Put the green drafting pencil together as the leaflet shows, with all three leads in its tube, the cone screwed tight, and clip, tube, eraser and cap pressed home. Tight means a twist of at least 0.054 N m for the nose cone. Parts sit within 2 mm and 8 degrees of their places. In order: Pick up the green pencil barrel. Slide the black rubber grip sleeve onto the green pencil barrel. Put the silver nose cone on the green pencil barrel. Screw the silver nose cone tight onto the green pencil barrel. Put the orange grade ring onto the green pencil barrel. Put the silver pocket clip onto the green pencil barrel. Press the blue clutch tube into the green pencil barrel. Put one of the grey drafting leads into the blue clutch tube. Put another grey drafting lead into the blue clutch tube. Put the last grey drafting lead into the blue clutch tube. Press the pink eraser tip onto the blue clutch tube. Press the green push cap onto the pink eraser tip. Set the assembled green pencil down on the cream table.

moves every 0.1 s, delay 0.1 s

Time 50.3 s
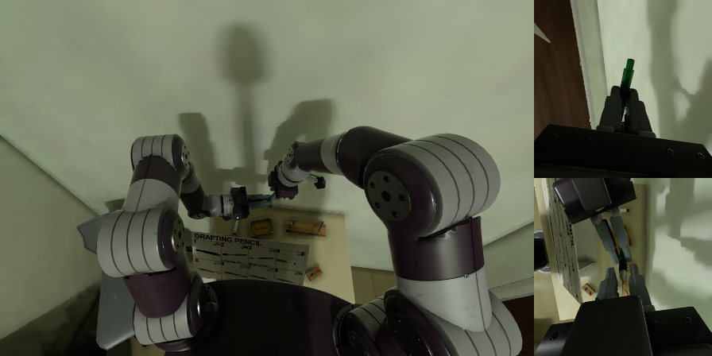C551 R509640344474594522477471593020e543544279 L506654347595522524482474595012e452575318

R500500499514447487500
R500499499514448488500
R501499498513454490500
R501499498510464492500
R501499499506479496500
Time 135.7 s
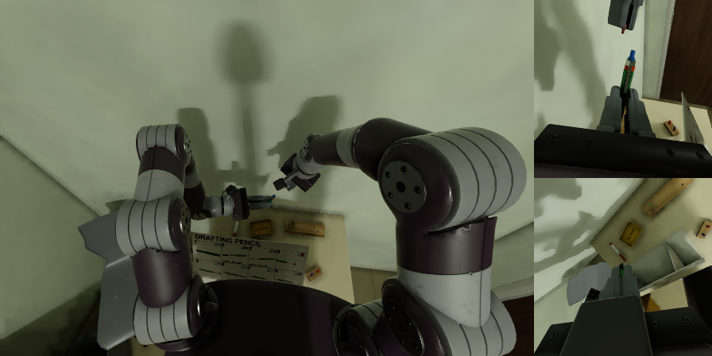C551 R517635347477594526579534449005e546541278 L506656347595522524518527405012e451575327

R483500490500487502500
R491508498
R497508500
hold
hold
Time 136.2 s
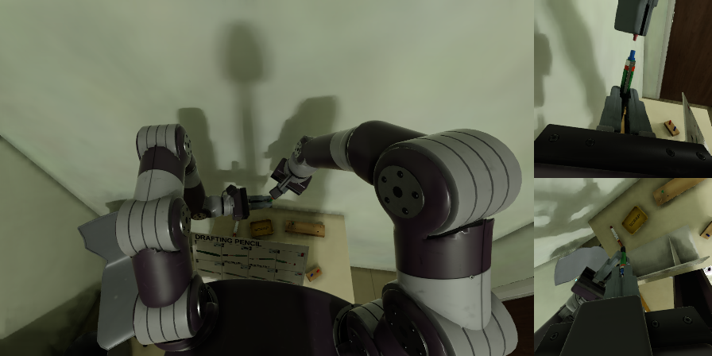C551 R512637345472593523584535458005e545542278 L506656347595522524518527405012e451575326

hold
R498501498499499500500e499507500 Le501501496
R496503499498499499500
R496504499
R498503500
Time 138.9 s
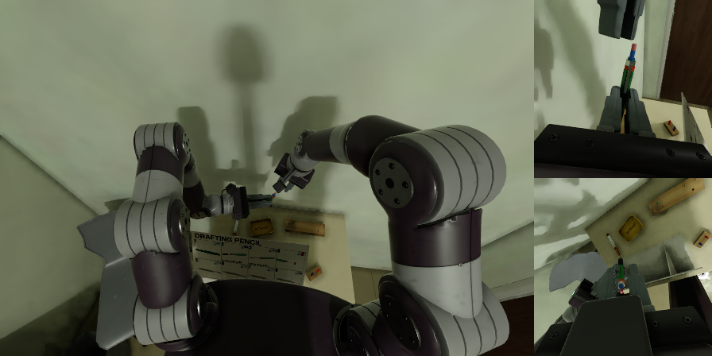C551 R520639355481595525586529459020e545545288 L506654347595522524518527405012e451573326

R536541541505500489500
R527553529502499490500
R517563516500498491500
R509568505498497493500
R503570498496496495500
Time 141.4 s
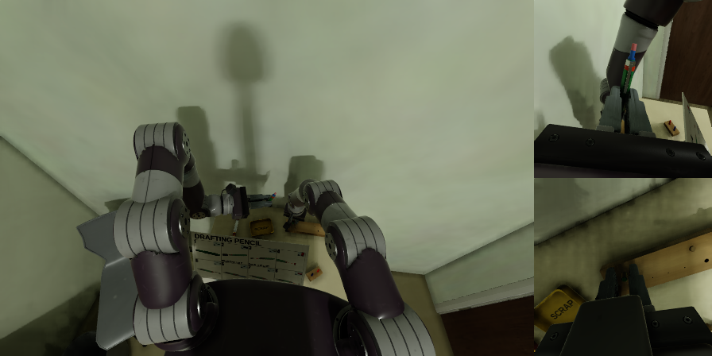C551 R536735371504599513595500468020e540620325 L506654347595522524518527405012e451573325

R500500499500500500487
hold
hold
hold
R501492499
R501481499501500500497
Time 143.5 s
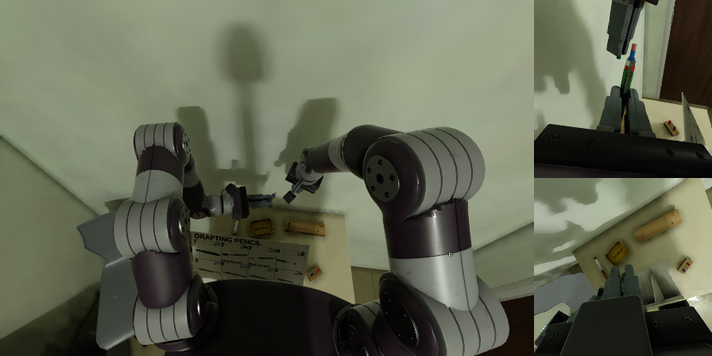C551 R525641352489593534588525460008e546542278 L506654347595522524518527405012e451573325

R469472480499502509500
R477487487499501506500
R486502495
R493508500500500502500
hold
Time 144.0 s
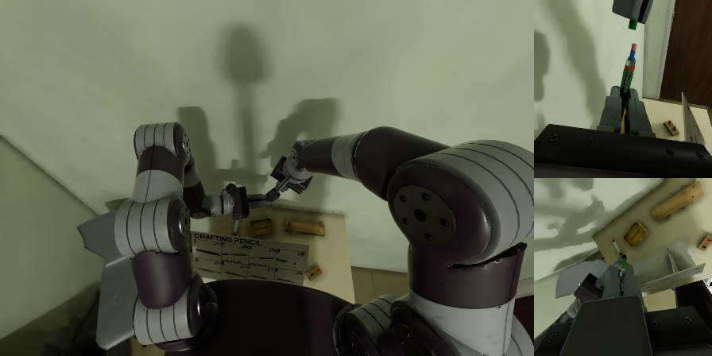C551 R513633345480592534584534457008e545540273 L506654347595522524518527405012e451573326

hold
hold
hold
hold
R498500496500500499500
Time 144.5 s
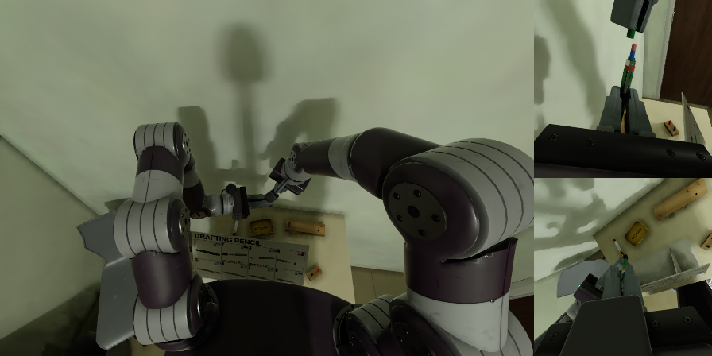C551 R513633346479591535583535457008e545540273 L506654347595522524518527405012e451573326

R497501493499500499500
R497501494
R498502498
R499503499
R500502500
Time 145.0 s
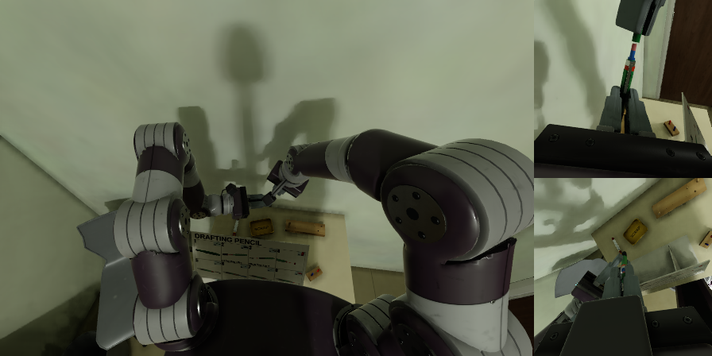C551 R511634344480592534584534457008e544541274 L506654347595522524518527405012e451573326

R500501499
hold
hold
hold
R499504500
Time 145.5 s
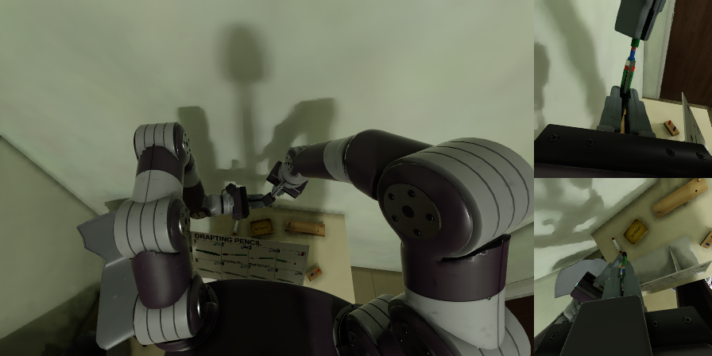C551 R511635344480592534584534457008e544541274 L506654347595522524518527405012e451573325

R498509501
R498508501
R499505500
R499504499
R500504499
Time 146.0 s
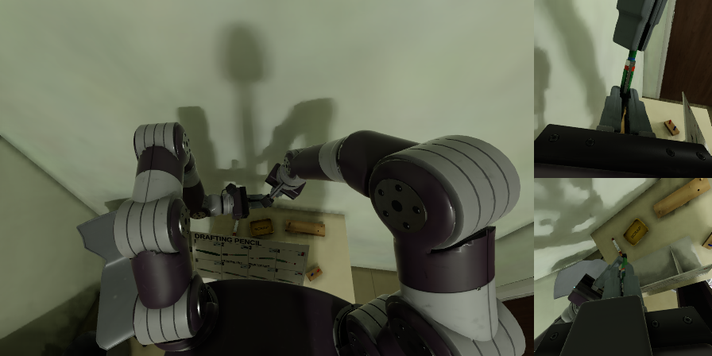C551 R510638345480592534584534457008e543542276 L506654347594523524518527405012e451573325

R500504499
hold
hold
R500502499500500500515
R500502499500500500511
hold
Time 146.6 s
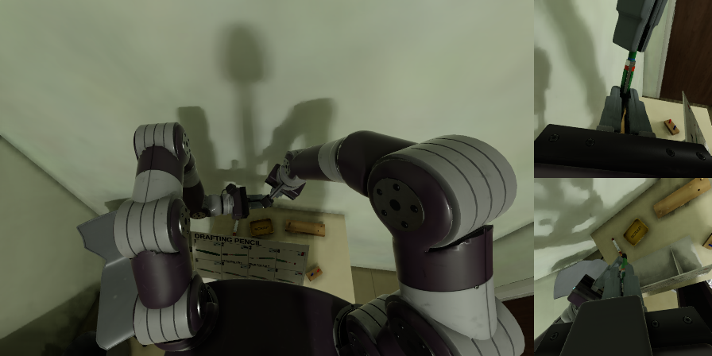C551 R510639345480592534584534457023e543542277 L506654347594522524518527405012e451573325

hold
R502494498500500500511
R506484495
R519485495500500498500
R538496499500501496500
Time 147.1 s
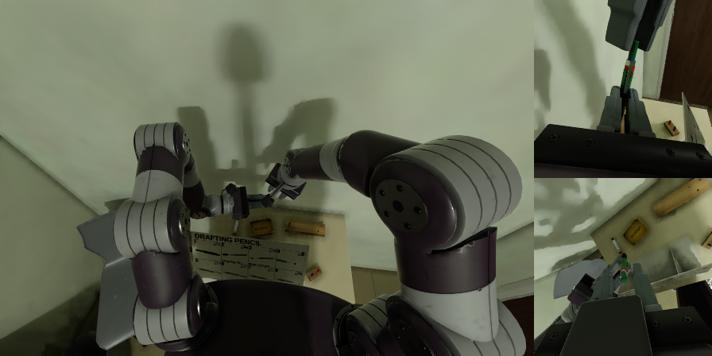C551 R512635344480592534584534457030e545540273 L506654347595522524518527405012e451573325

R553507502500502494500
R561514504500503493500
R564516504500503492500 L501504503501498503500
R565516504500503492500 L501511510503495507500
R565516503500503492500 L500519518506491513500
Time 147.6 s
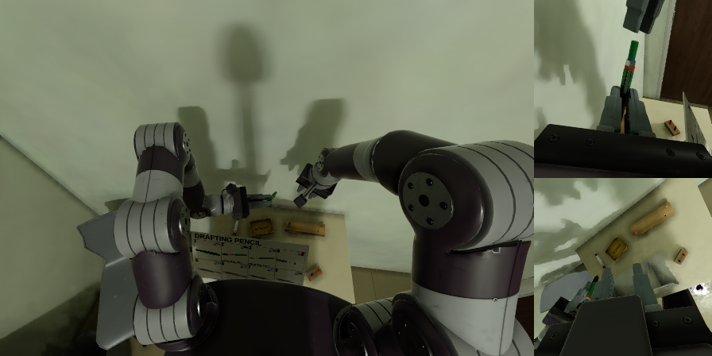C551 R541641346491594534585525454030e552541276 L506655348593525526519529406012e452573325

R566516503499503491500 L499527526508486520500
R562515503499503492500 L495533531507482525500
R556514503500503493500 L489535534505479529500
R545511502500502494500 L484534531501476531500
R532507500500502495500 L482532523496475530500
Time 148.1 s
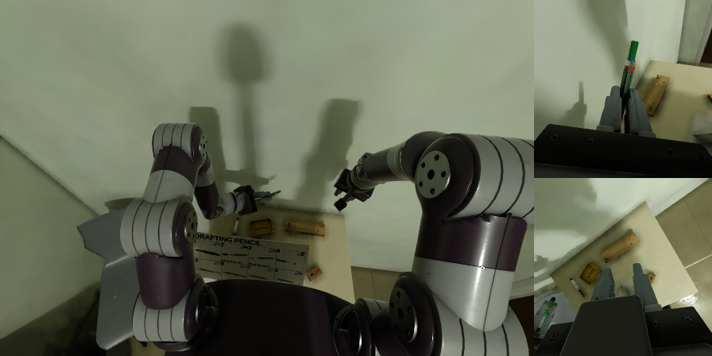C551 R572649349504594533585514450030e560545283 L503671364566553553529548417012e465572324

R520503499500501496500 L490532510489478528500
L507533496482483524500
L527533484479492519500
L543530476480504514500
R500500499 L550528474481512511500
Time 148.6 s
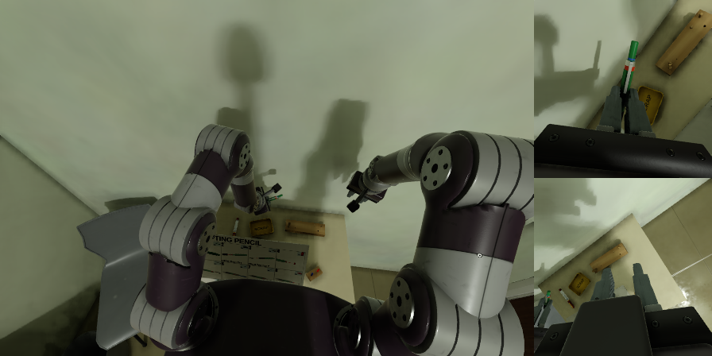C551 R579650349508594533586510449030e562546284 L507689365522586546531539413012e489574321

L551527474482515511500
L551527474483517512500
L552526472484520512500
L549529472487521512500
L540537476489519510500
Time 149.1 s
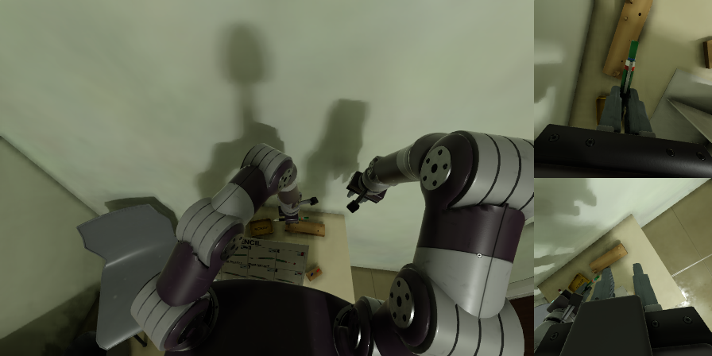C551 R579651349508594533586510449030e562546284 L535704351509599512496512401012e509590318

L527545483492514507500
L514550491496508503500
R498499500 L505550496
L500545499500501499500
L499536500
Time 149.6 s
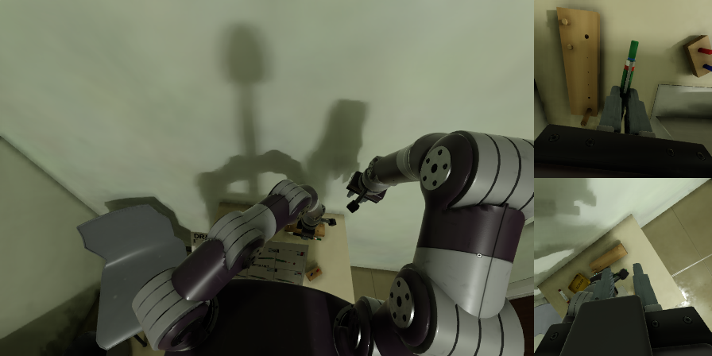C551 R578651349508594533586510449030e561546284 L545729345500600500478500403012e516618317

L499526500
L499519500
L498514501
L498509500
hold
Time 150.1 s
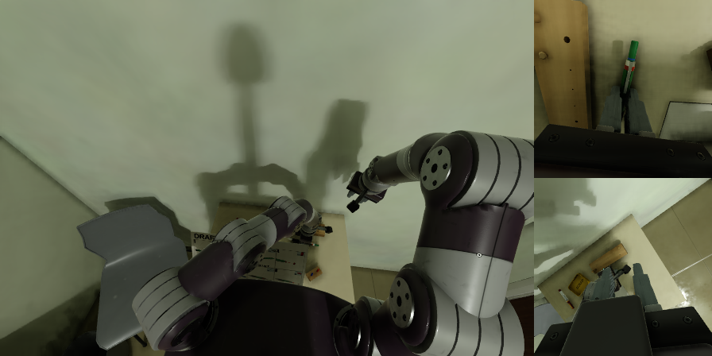C551 R579651349508594533586510449030e561546284 L545741345500600500477500403012e515629316

L499500500
hold
hold
hold
hold
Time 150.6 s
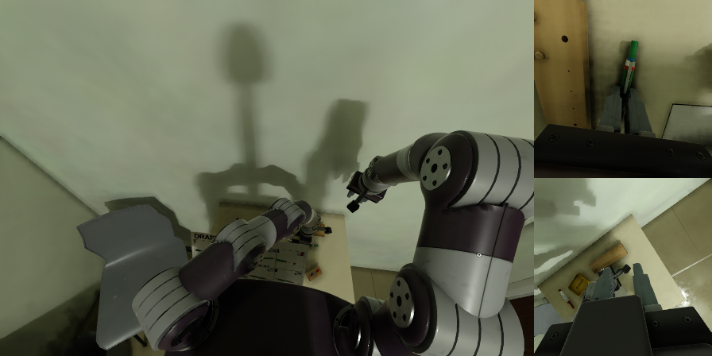C551 R579651349508594533586510449030e562546284 L545742345501600500477501403012e515629316

R497498499
hold
L498499499
hold
hold
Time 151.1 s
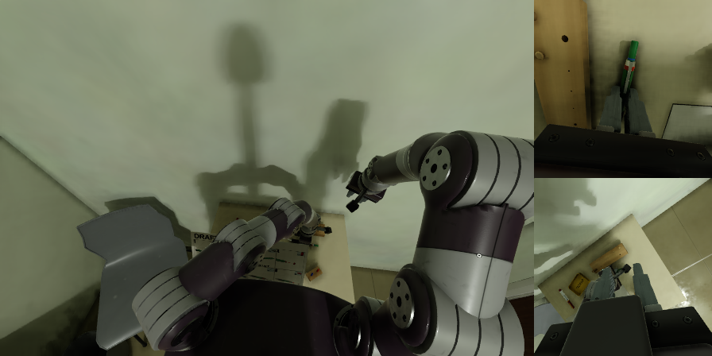C551 R578650349508594533585510449030e561546284 L545742345501600500477501403012e515629316

L499499500500500500516
hold
hold
hold
L499497499
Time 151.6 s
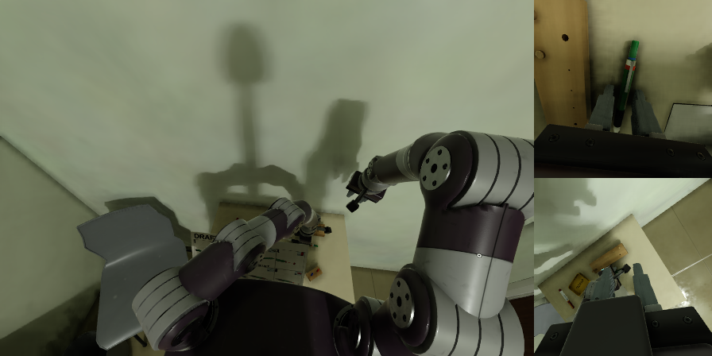C551 R578651349508594533586510449030e561546284 L545742346501600500477500403028e514629316

L499489499
L499479499
L499469499
R498499499 L499461499
L499456499
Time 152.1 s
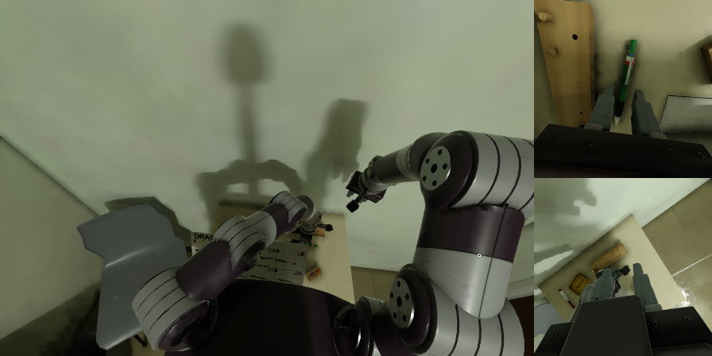C551 R578651349508594533585510449030e561546284 L545732345501600501477501403028e515616317

L499457499
L499466499
L499476499
L499488499
L499495499
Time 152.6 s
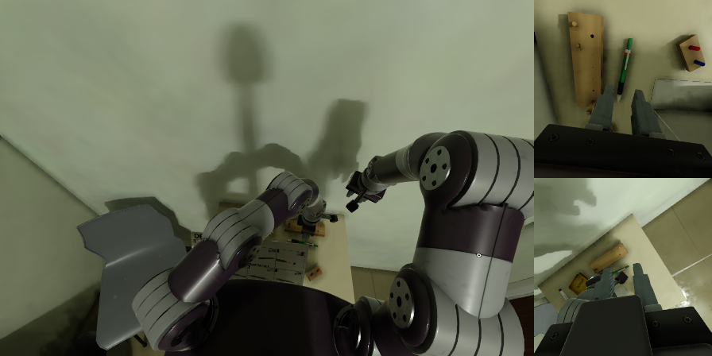C551 R578651349508594533586510449030e561546284 L545715346501600501477501403028e515601316

hold
R499499499
hold
hold
hold
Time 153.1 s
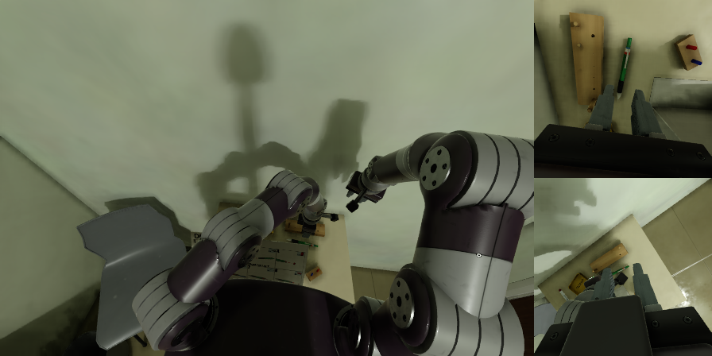C551 R578651349508594533586510449030e561546284 L545714345501600500477501403028e515601316

hold
hold
hold
hold
hold
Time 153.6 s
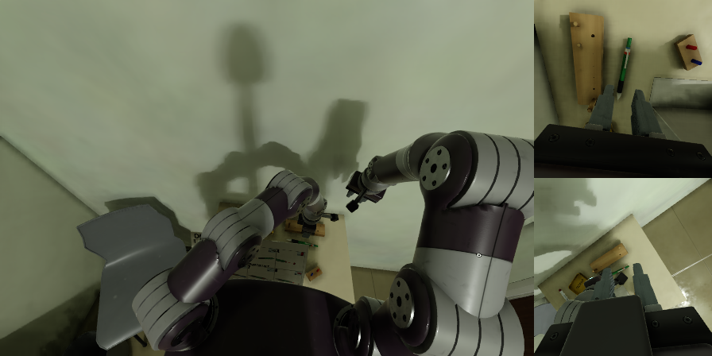C551 R578651349508594533586510449030e561546284 L545714345501600500477501403028e515601316

done
